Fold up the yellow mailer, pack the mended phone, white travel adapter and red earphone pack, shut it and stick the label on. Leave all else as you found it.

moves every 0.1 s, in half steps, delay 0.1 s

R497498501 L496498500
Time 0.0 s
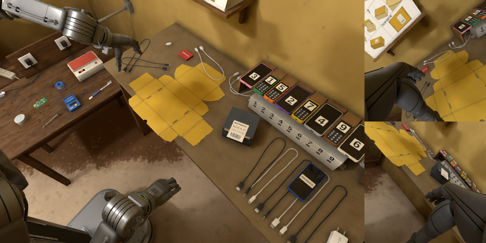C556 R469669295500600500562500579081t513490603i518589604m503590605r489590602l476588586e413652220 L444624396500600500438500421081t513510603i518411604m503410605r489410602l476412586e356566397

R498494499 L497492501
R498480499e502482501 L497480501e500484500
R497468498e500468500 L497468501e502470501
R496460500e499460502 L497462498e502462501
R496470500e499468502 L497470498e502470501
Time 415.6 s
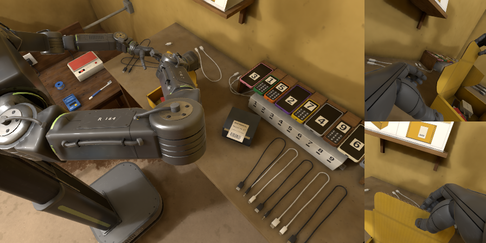C556 R490642405482587546576483563012t513527605i518552606m503552605r489550603l477553592e491582300 L450673444537537415407509463068t513501605i517421605m503421606r489420602l477419590e347637446

Rt500506500i500494500m500495500r500494500l500495500
Rt500506500i500494500m500494500r500495499l500495500
Rt500506500i500495500m500494500l500495500
Rt500505498i500497498m500499499r500496500l500494500
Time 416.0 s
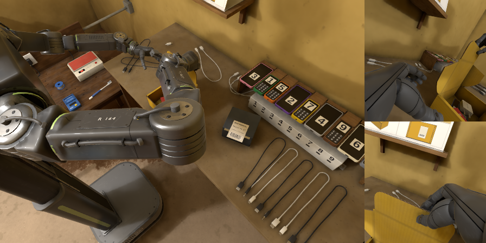C556 R490642405482587546576483563002t513532605i518546606m503546606r489544603l477548592e491582300 L450673444537537415407509463068t513501605i517421605m503421606r489420602l477419590e347637446

Rt501512495i499494497m500499498r501498499
Rt502518492i499491496m500498498r501497499
Rt502520491i499490496m500497498r501497499
Rr500497499l501498499
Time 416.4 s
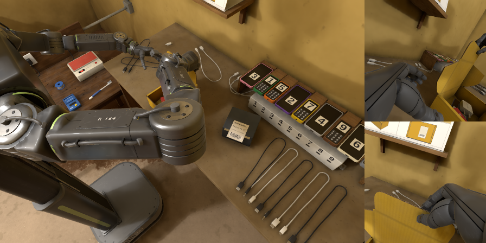C556 R490642405482587546576483563000t513534605i517545606m503545605r489543602l476543592e491582300 L450673444537537415407509463068t513501605i517421605m503421606r489420602l477419590e347637446

R491500492505500494500
R479502482515500482500i499489496r501496498
R469504474524500471500 L505498488498498499500
R468506473531500466500 L514498470498496499500e507504495
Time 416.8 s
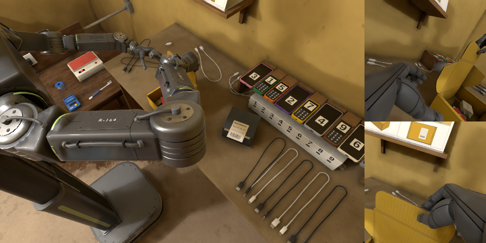C556 R489642405484587547575479563000t513534604i517545606m503545604r489543602l476543592e491584299 L450673445537537415407509463068t513501605i517421605m503421606r489420602l477419590e347637446

R472510477534500463500 L524500452496494499500e508508491
R477514481535500461500 L532500443494492498500e509512486
R479518482535500461500t501517493i500488495r500498499 L523502441494492498500
R480522483535500461500 L503498450
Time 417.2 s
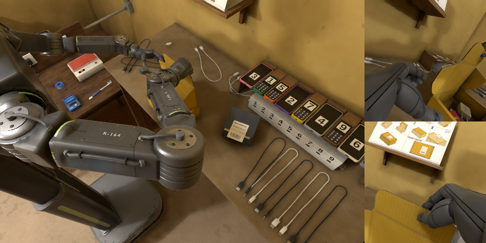C556 R485642402500579561568455558000t514535604i517546606m503545604r490542602l476543592e490595292 L454673439540536415409509461068t513501605i517421605m503421606r489420602l477419590e348638445

R480526486535500461500e485570493 L485498456
R482532487535502461500t499516493i499486494e486566501 L474496460
R485536490535502461500t498515494r501497499 L475496461
R486542491533500460500t500516493i499487495 L482496456
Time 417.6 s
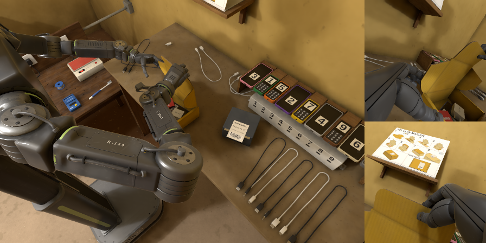C556 R483644399516565574556432547000t515537604i518548606m503545605r489543602l477543592e487605290 L453673432542534416410509458069t513501605i517420605m503421606r489420602l477419590e345640444

R490546494533500460500 L490496453
R494548495534500463500 L498494449
R494550498534500463500 L507494448i502503501
R496548499534500463500 L514494449i502504501
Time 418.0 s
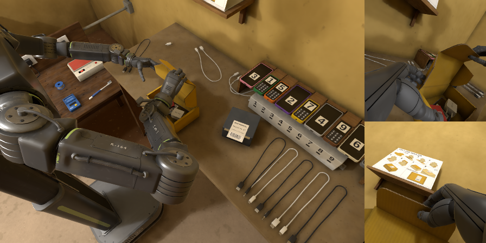C556 R482648398529545584538414533000t516538603i517548606m503547605r490546604l476546593e485614292 L451672425543534416410509458070t513501605i517418605m503420606r489420602l477419590e341640443

R497546500534500463500e472572534 L515496458i502505501
R499544502534500463500i500489496r500494497l501496499e465576533 L512496471i501506501
R503534505529500469500e465568526
R509518511e473550517 L502494494i500503500
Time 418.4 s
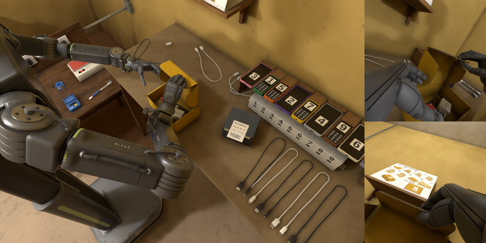C556 R482653399536523591519403517000t514535604i518546606m503547605r489547604l476546593e481624296 L453672419543534416410509458068t513501605i518421606m503420606r489420602l477419590e342641443

R505504507e479534500 L497496495
R490500494505500497500e479528482 L491496492502500501500
R471502478e476528469 L486500486506498502500i500499500
R459506468504498498500e473528464 L481500482512498505500
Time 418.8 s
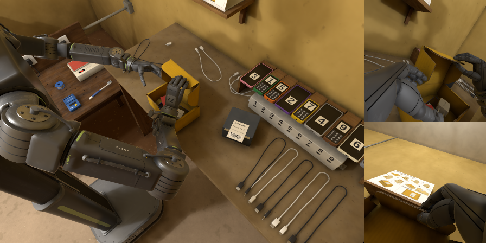C556 R483654399537512592509401509000t514535604i518546606m503547605r488547604l476546593e477631297 L453671418542534416410509458067t513501605i518424606m503420606r489420602l477419590e341640443

R454510464504498498500t502518492i498491497l500496499e470530464 L478502479516496506500i501497500
R454514461505498497500e467530465 L478504479518496507500
R456520463505500497500e465532468 L478506479518494507500i501497500
R456526463505500497500e462534471 L477508478518494507500
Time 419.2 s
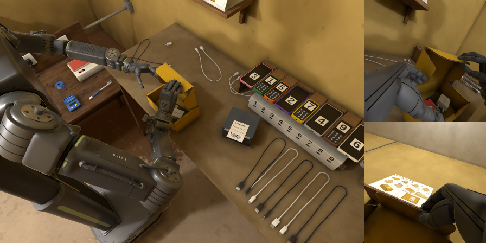C556 R477655394537509592507401507000t514535604i517546606m503547605r488547604l476546593e473635291 L450672415543541420410509457067t513501605i518423606m503420606r489420602l477419590e339636447

R457530464e461534472 L478508476518494507500i500497500
R457534464504500498500e458534475 L477512478519496508500i500497499
R459538465504498498500t504519492i500492497m501496499e457534477 L477514481518496507500
R463542466504498498500e456534481 L479518485515496507500i501498499
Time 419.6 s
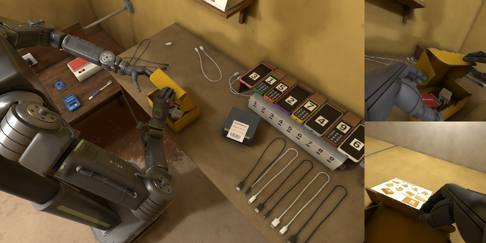C556 R470658389538506592504400505000t514534605i517545606m503547605r488548604l476546593e468640286 L446674412544550426412510454068t513501605i517420606m503420606r489420602l477419590e340627453

R466546469504498498500e453536484 L485516487512496505500
R466548472506500500500e452536489 L491510492
R472544477e458530494 Li501499500
Rt504521491i500494497e471520497
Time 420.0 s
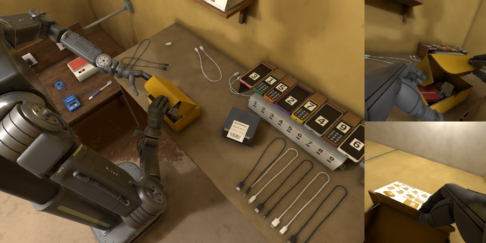C556 R464664384538503593501400503000t514534605i517545606m504547606r488548604l476546593e461645283 L443676410544557430412511453069t513501605i517420605m503420606r489420602l477419590e344621456

hold
Li501499500
Li502499500
hold
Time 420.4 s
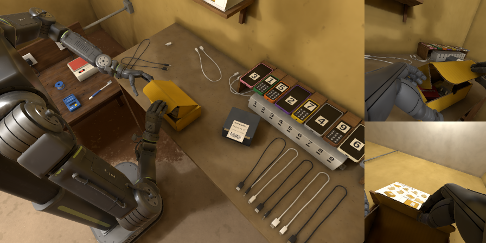C556 R462668382538502592501400502000t514534605i518545605m504547606r488548604l476546593e457647282 L443677410544557431412511453069t513501605i517420605m503420606r489420602l477419590e344621457

L500500497
hold
Le513488506
Rt505521490 Le522476511
L498496499500504500500t500503500i502496501m500497500r500497500l500497499e527468515
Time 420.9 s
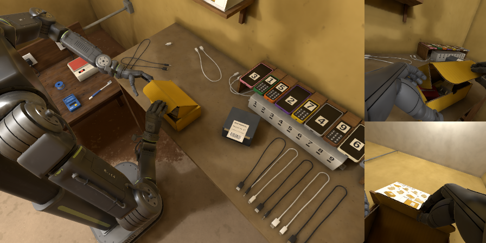C556 R462668382538502592501400502000t514534605i518545605m504547606r488548604l476546593e457647282 L443677410544557431412511453069t513501605i518420605m503420606r489420602l477419590e344620457

L495490509501514508500t500508499i502493500m500491500r500492500l500493497e511466515
L488480521499528517500t500508498i502491498m500490499l500493496
L484474531499536526500i502490496r500495500e475486505
L486468535503536531500t500503499r500497500e486480507
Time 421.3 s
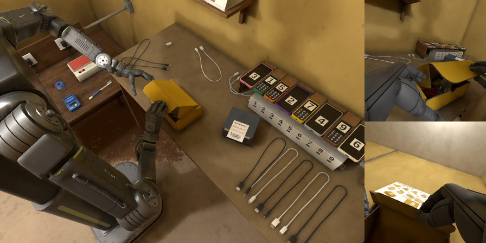C556 R462668382538502592501400502000t515534604i518545605m504547606r488547604l476546593e457647282 L443676411538558428410508458081t513508604i518414605m503413606r489413602l477414587e346616459

L502462528509522536500i502493497
L522456521513506540500i499498499e576384527
L535450514518492544500i498500500l500501501e594374522
L542448515520484545500e586392510
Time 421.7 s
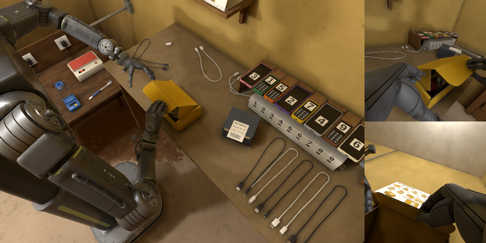C556 R462668382538502592501400502000t515535604i518545605m504547606r488547604l476546593e457647282 L442671415516565425404492472081t513511603i519410604m503410605r489410602l477412585e349608461

L545446515522480545500l499500500e577412499
L548448509524480543500e581426490
L555462484529486534500
L563480456531492526500l500499499
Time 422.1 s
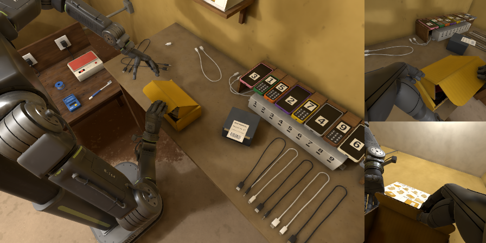C556 R462668382538502592501400502000t515535604i518545605m504547606r488547604l476546593e457647282 L448663417505575434412473462081t513511603i517411604m503410605r489410602l477413586e362592462

L567496433532498514500
L566506422532502509500
L556516427526504503500
L545524441520504501500
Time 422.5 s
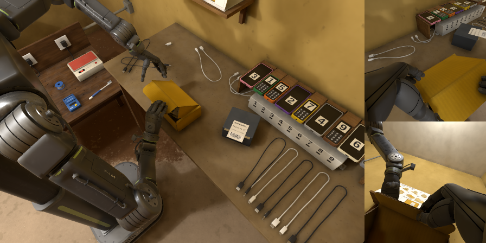C556 R462668382538502592501400502000t515535604i518545605m504547606r488547604l476546593e457647282 L458662410497585447416469455081t513511603i517411604m503410605r489410602l477415587e379587457

L529532459e558514465
L519536474e535520477
L509528486
R499502502
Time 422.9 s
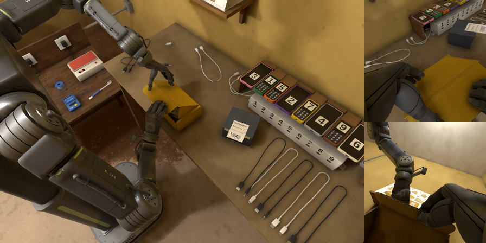C556 R462668382538502593501400502000t515535604i518545605m504547606r488547604l476546593e457647282 L464666402496589455416472454081t513511603i517411604m503410605r489410602l477415587e389589451

L500506497500500500500
Rt504521490i499494498m499495497r502494498
hold
hold
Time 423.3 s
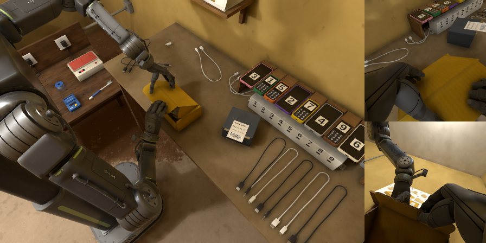C556 R462668382538502592501400502000t515535604i518545605m503547606r489547604l476546593e457647282 L465668402496589455416473454081t513511603i517411604m503410605r489410602l477414587e390591450

Rm501497499
hold
L497500500
L496500502
Ri500494498m500495498r501495498l500495498
hold
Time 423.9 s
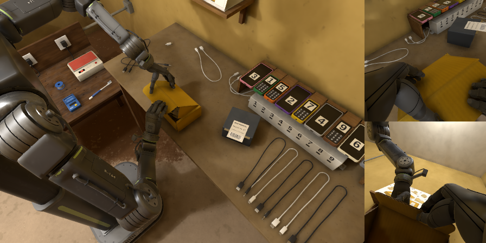C556 R462668382538502593501400502000t515535604i517546606m503547606r490547604l476546593e457647282 L464668402496589455416472454081t513511603i517411604m503410605r489410602l477414587e390591450

hold
hold
R497500500500500500500
hold
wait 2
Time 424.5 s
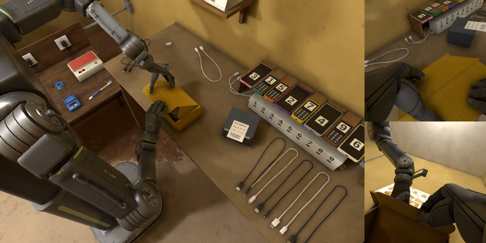C556 R462668382538502592500400502000t515535604i518546606m503547606r490547604l476545593e457647282 L464669402496589455416472454081t513511603i517411604m503410605r489410602l477413586e390591450

Rt502513495i500497499m500498499r500497499l500498499
Rt500502499i500499500m500499500r500499500l500499500
Rt500499500i500501500m500501500r500501500l500501500
Rt500499500i500501500m500502500r500502500l500502500
Rt500499500i500502500m500502500r500502500l501501499
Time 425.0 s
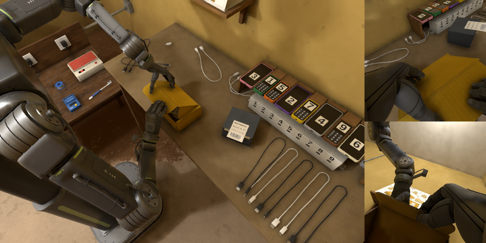C556 R462668382538502592501400502002t515533605i518546606m503547606r490548604l476546593e457647282 L464668402496589455416472454081t513511603i517411604m503410605r489410602l477413586e390591450

Rt500498500i500503500m500503500r501503500
R498498499t500493500i500507500m500506500r501507499l500509499
R498498499t499488500i500512500m500511500r500508499l500516499
Rt499483500i500515500m500512500r499511499l500516500
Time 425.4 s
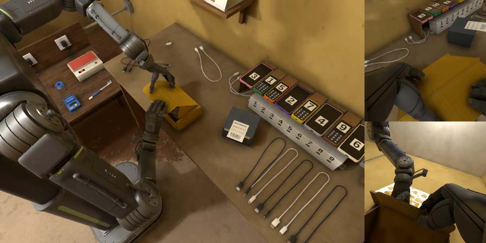C556 R462668382538502593501400502015t514526605i518554606m503555606r491555603l477556592e457647282 L464668402496589455416472454081t513511603i517411604m503410605r489410602l477413586e390591450

Rt498482500i500517500m500514500r499513499l499517500
Rt499481500i500517499m501515500r499517499l500517499 Lt500499500
Rt499481500i500517499m501518500r500516501l500516497
Rt500482499i500517499m500520499r500519500l500514495 Lt499499500
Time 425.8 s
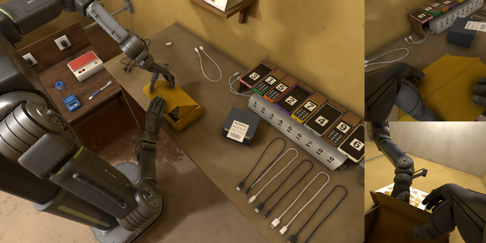C556 R462668382538502593501400502058t513504605i518575606m504574606r489574603l476578591e457647282 L464668402496589455416472454081t513511603i517411604m503410605r489410602l477413586e390591450

Rt500486498m500516499r500517499l500509496
Ri500507499l500506497
Rt500496499i500503499
Rr500501500
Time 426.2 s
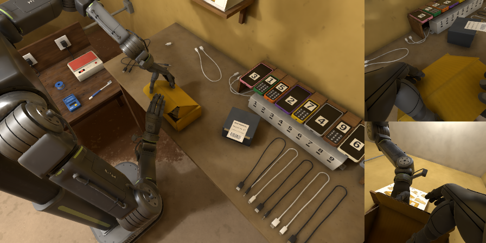C556 R462668382538502593501400502081t513490603i518588605m503589605r489590602l477587586e457647282 L464668402496589455416472454081t513510603i517411604m503410605r489410602l477413586e390591450

Lt500499500
Lt500498500
hold
R498500490499500502500 Lt500497500
R497502466498502506500e484496466 Lt500496501
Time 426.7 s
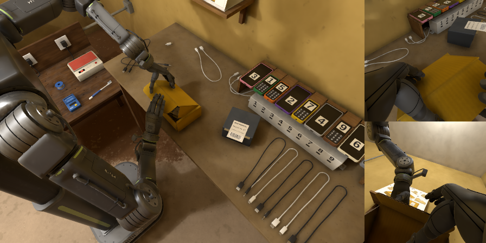C556 R462668382538502593501400502081t513489603i518587605m503590605r489590602l477588586e457647282 L464668402496589455416472454081t513509603i517411604m503410605r489410602l477413586e390591450

R505502439493504512500e476486435
R524498413486504520500e485462409
R546492395479502525500e507430399
R567488386474500531500
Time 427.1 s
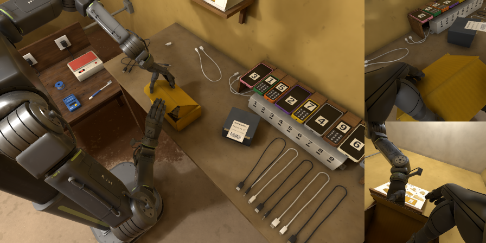C556 R463669375539508592507400505081t513489603i518587605m503590605r489590602l477588586e455645274 L464668402496589455416472454081t513508603i517411604m503410605r489410602l477413586e390591450

R575486396470500530500
R573484423462498523500
R563486453457496514500
R552486481452492504500
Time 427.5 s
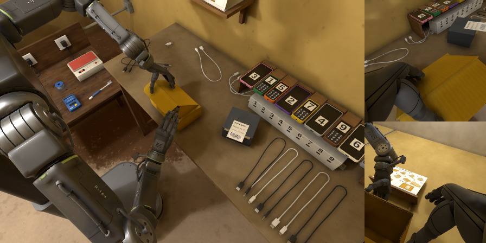C556 R476667357535531588523406524081t513489603i518587605m503590605r489590602l477588586e461624258 L464668402495589455416472454081t513508603i517411604m503410605r489410602l477413586e390591450

R547488500450490497500
R543490510451488493500
R542492515450486492500
R541492519450484492500
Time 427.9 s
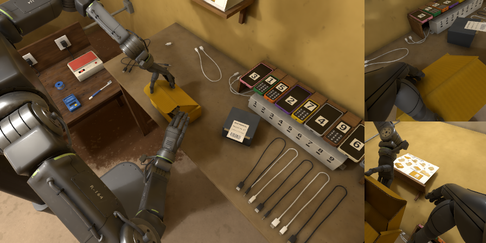C556 R484667357531553579520415549081t513489603i518587605m503590605r489590602l477588586e466613255 L464668402495589455416472454081t513507603i517411604m503410605r489410602l477413586e390591450

R542492522450484492500
R542494528451482493500
R544494534450480494500
R545496540452478499500
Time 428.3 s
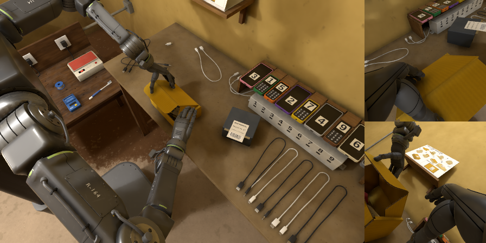C556 R490667359528569566513429569081t513489603i518587605m503590605r489590602l477588586e468609255 L464668402495589455416472454081t513507603i517411604m503410605r489410602l477413586e390591450

R542498546452476501500
R540500552456472505500
R536502559460470511500 Lt501498500
R533504564463468516500
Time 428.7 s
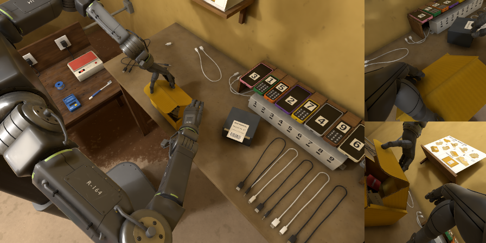C556 R498668367519586547502452587081t513489603i518587605m503590605r489590602l477588586e472612262 L464668402495589455416472454081t513507603i517411604m503410605r489410602l477413586e390591450

R529506568466466521500
R525508570470466527500
R520508572474466531500
R515510575477466533500
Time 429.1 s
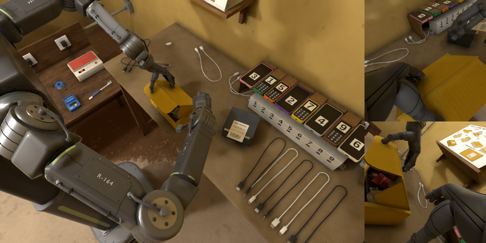C556 R502669376504594534492466594081t513489603i518587605m503590605r489590602l477588586e476619273 L464668402495589455416472454081t513507603i517411604m503410605r489410602l477413586e390591450

R501516582483464530500e528528641
R480524593489458517500
R461534603496454505500 Lt500498501
R447540610501450496500
